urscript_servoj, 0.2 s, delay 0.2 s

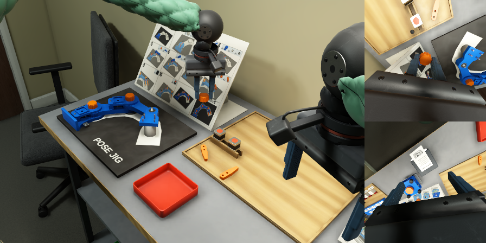R joints 112 71 -86 131 -69 103 -99, 525 -331 299, 0 0 -100, 32 95 0, 110. L joints 119 34 -125 99 111 -70 104, 809 158 142, 1 0 -100, -76 65 -1, 30. Torso joints 607. Base. Camera 160 -435 663, 56 59 -58, 73 -68 1
servoj([1.9476, 1.2433, -1.5065, 2.2946, -1.2027, 1.7987, -1.7232]) # right
rq_move(0) # right
servoj([2.0700, 0.6012, -2.1751, 1.7261, 1.9383, -1.2169, 1.8066]) # left
rq_move(186) # left
set_torso([0.607])
set_base([0.000, 0.000, 0.0000])

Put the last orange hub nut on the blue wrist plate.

servoj([1.9467, 1.2456, -1.5071, 2.2931, -1.2039, 1.7991, -1.7269]) # right
servoj([2.1151, 0.8195, -2.1821, 1.9253, 1.8435, -1.2657, 2.3825]) # left
rq_move(254) # left
set_base([0.000, 0.000, -0.0001])
